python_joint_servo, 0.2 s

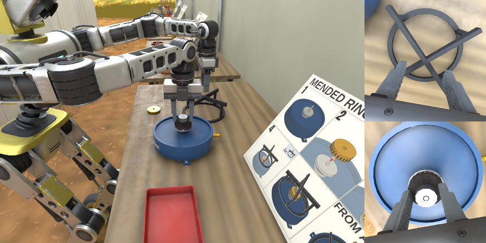R joints 95 3 -90 62 -86 93 -43, 510 22 103, 0 -1 -100, 98 21 0, 41. L joints 101 37 -98 69 -81 92 -131, 550 252 123, 0 0 -100, -30 95 0, 56. Torso joints 321. Base. Camera 644 -583 458, -19 84 -51, 98 22 -1
right.servo_j([1.652, 0.044, -1.571, 1.084, -1.504, 1.616, -0.742])
right.gripper.move(0.041)
left.servo_j([1.766, 0.650, -1.718, 1.212, -1.414, 1.601, -2.279])
left.gripper.move(0.056)
torso.move(0.321)
base.move(0.000, 0.000, 0.000)

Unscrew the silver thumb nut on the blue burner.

right.servo_j([1.656, 0.043, -1.577, 1.081, -1.494, 1.614, -0.256])
